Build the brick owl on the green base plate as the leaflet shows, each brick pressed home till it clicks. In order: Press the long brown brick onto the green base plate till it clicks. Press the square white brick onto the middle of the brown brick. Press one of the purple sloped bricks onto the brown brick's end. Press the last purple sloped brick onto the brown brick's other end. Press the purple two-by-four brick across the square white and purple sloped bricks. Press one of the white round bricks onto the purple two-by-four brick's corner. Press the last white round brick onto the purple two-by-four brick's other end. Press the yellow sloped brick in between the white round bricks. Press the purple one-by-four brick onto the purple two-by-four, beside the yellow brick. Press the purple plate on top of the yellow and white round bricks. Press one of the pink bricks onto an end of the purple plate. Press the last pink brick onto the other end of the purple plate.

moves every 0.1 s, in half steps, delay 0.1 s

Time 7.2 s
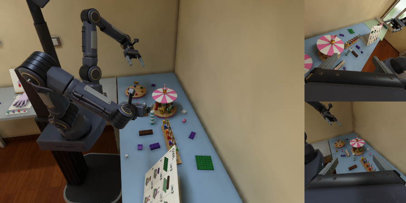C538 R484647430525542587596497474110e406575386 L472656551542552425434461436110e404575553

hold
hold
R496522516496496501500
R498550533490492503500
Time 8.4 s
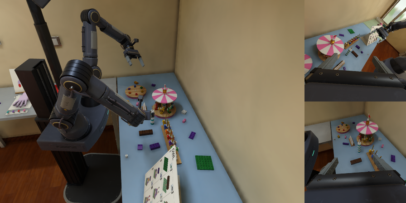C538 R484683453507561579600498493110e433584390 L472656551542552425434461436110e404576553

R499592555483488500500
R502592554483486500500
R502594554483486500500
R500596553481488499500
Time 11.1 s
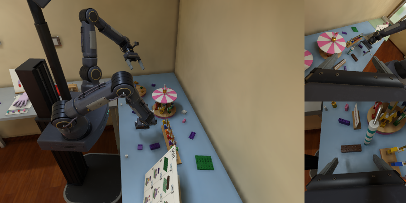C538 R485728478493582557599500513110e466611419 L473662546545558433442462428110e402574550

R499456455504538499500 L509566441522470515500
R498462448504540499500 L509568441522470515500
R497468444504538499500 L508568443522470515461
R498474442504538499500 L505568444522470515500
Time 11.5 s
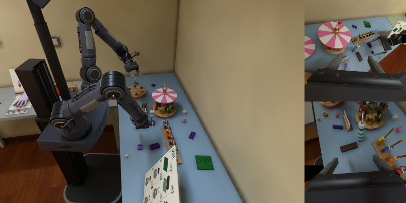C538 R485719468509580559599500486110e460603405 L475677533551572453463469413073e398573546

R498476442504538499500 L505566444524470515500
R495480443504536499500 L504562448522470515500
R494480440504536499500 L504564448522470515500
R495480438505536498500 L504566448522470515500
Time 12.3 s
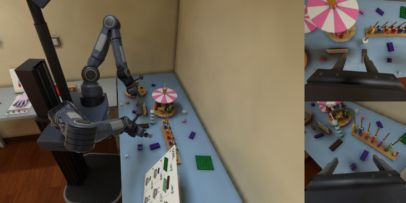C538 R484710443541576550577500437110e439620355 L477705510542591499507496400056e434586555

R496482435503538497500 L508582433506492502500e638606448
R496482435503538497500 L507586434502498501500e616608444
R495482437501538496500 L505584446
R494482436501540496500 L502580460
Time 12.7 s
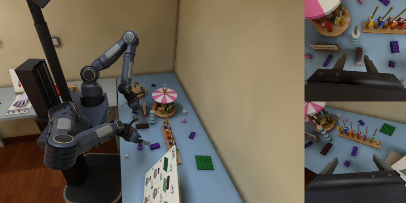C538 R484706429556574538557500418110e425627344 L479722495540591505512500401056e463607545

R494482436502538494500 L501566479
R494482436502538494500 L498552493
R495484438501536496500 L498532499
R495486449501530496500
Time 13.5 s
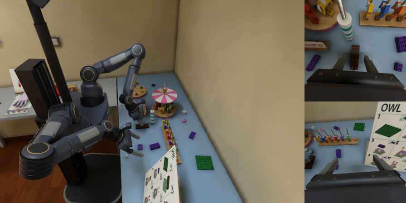C538 R482701409569571515521500402110e407629338 L479736491540591505512500401056e475625538

hold
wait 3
R499500504 L497498503
hold
R499498504
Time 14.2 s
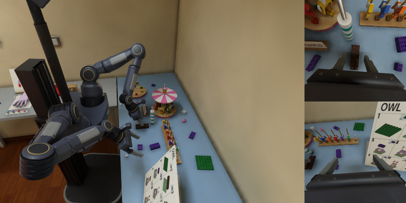C538 R482702409569571514520500402110e408630337 L479736491540591505512500401056e475625538

hold
hold
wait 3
L500516500
L500532500
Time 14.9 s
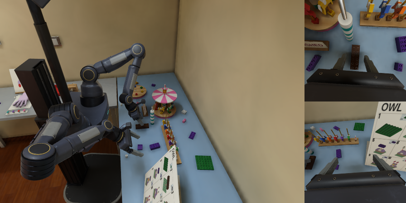C538 R482702410569571514520500402110e408630337 L479736492540591505512500401056e475625538

L501540503
L501538503
L499530502
L498520499
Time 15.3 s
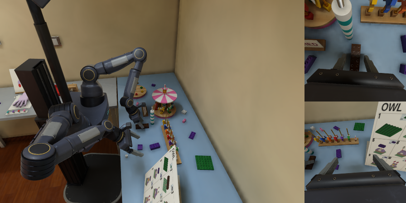C538 R482702410569571514520500402110e408630337 L480743492540591505512500401056e477632537

L498510499
hold
hold
L499498502500500500460
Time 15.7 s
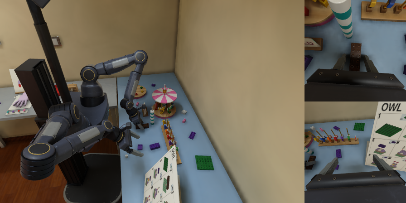C538 R482702410569571514520500402110e408630337 L480746492540591505512500401056e478635537

L499498502500500500460
L499498502500500500460
L499498502500500500460
L497498501500500500465
hold
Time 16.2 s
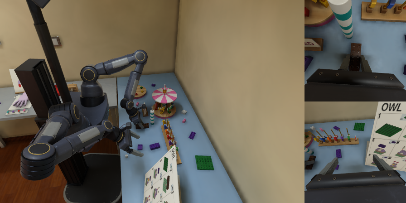C538 R482702410569571514520500402110e408630337 L480746492540591505512500401031e478635537

L498500499
hold
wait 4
R497476501 L499470502
R498450499 L498444495
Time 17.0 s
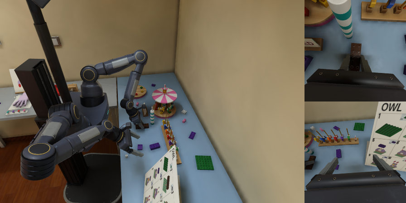C538 R482701410569571514520500402110e408630337 L480746492540592505512500401031e478635537

R498424499 L490442462500504500500
R498416499 L482462425500508500500
R500410500e441376568 L482470402500512500500
R498414499e434384582 L492470406500512500500
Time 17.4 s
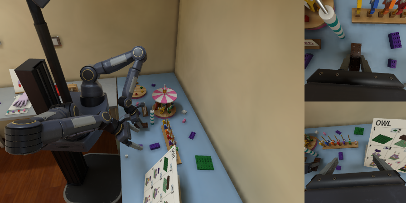C538 R482686409569571514520500402110e401610345 L478736481540591504508500400031e477627531

R497422501e435394591 L512446432498512499500
R497434501e444418584 L534420465498510499500
R499446504e457454554 L547404494498512499500
R499458502e469490516 L551404512500512500500
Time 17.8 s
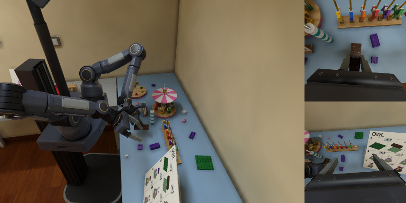C538 R482671409569571514520500402110e388588363 L482723469540591500500500400031e475619523

R499476502e482506496 L551408523500512500500
Re493504495 L549412524500510500500
L547418523501510498500
L539430521501508498500e463468542
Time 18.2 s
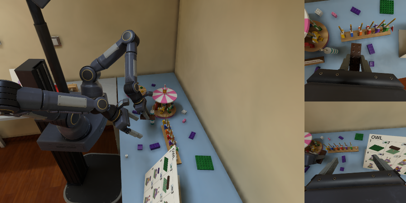C538 R482667409569571515520500402110e384587365 L493704473540591497492500400031e464604535

L532444516500506500500
L523456513500506500500
L512474507
hold
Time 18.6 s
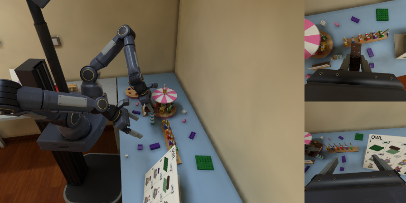C538 R482667409569571514520500402110e384587365 L499693476540591495487500401031e457598542

L499500502
hold
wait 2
B502498500
B509493499
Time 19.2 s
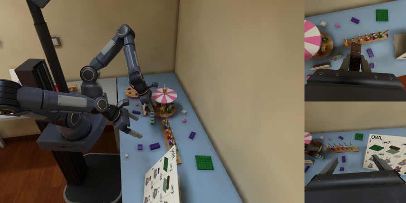C538 R482667409569571514520500402110e384587365 L499693476540591495487500401031e457598543

R498498499 B518486498
B528478498
B535471497
B542465496
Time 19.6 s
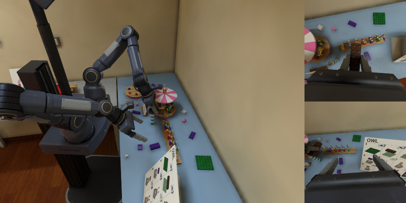C538 R490666402569571514520500402110e390587359 L507693468541591494486500401031e464598537

B547461496
B552458496
B553458496
B553457495
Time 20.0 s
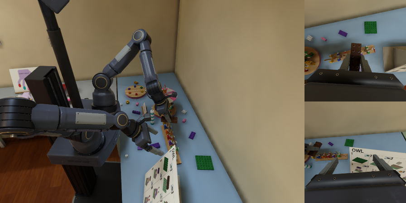C538 R508667383570571513519500402110e407587342 L526693449540591494485500401031e482598519

B549460496
B545463496
B540468497
R497498503 B533474497
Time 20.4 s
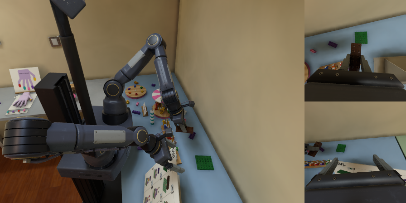C538 R527667364570571513518500402110e425587324 L545693430540591494484500401031e503598500

B523482498
B513489499
hold
hold
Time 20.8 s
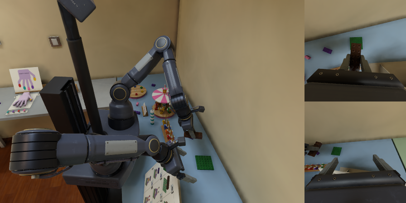C538 R535667356570571512517500401110e434587314 L553693422540591494483500401031e513597490

hold
hold
hold
hold
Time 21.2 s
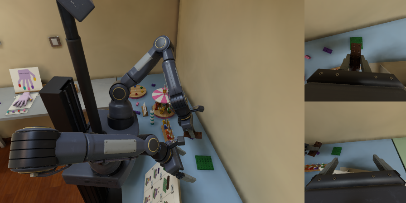C538 R534667356570571512517500401110e434587314 L553693422540591493483500401031e513598490

hold
L509514499500516500500
L518530495500532500500
L523540495500540500500
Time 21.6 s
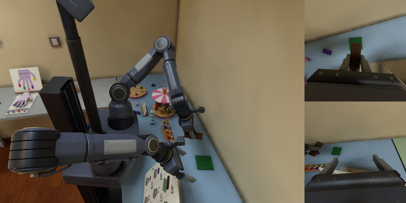C538 R534667356570571512517500401110e434587314 L555695421540591491476501403031e514599490

L523538495498538499500
L521536494498538499500
L521538494500540500500
L523538495500540500500
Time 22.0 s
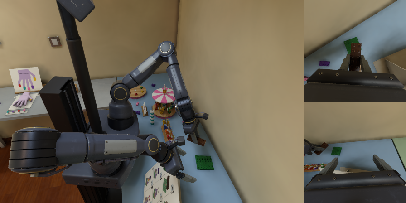C538 R534667356570571512517500401110e434587314 L560704420535591480449500414031e518606494

L522538497500538500500
L520536496498538499500
L520536496498540499500
L521538494501540498500
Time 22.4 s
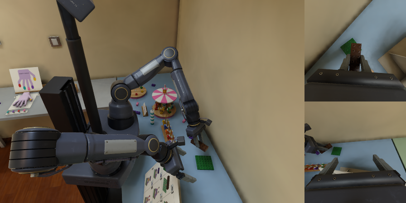C538 R534667356570571512517500401110e434587314 L564712419528591470428500431031e523615498

L521538494501540498500
L520536496500540500500
L520538498500540500500
L518538495498538499500
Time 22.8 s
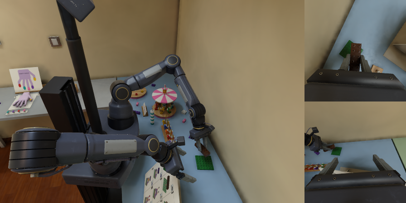C538 R534667356570571512517500401110e434587314 L569720418518591464411500454031e527629501

L518540495499540497500
L518538497501540498500
L517540499500540500500
L513540498500538500500
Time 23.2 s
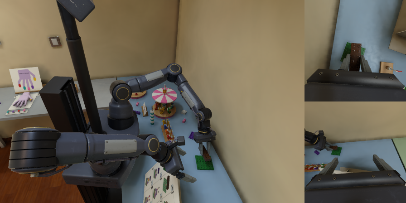C538 R534667356570571512517500401110e434587314 L573729417508591460402500482031e529643502

L511542497501536498500
L507542498501524498500
L502542501
L497534501500502500500
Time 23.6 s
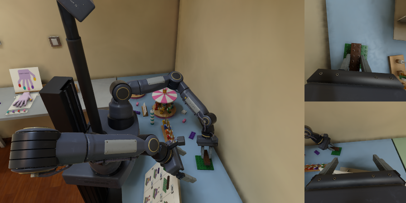C538 R534667356570571512517500401110e434587314 L576738417499591459400500502031e531655499

L497520501
L499508502
L500504500
hold
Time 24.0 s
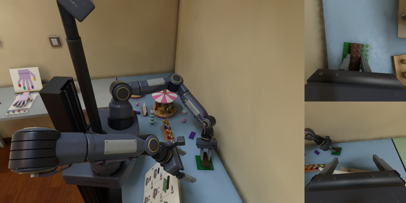C538 R534667356570571512517500401110e434587314 L576742417499591459400500503031e531658498

hold
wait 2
L497498501500502500500
hold
hold
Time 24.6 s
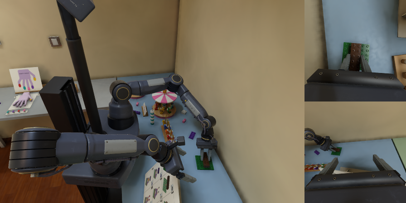C538 R534667356570571512517500401110e434587314 L576742417499591459400500503031e531659497

L496498494
L492500491
L494502492
L497502497
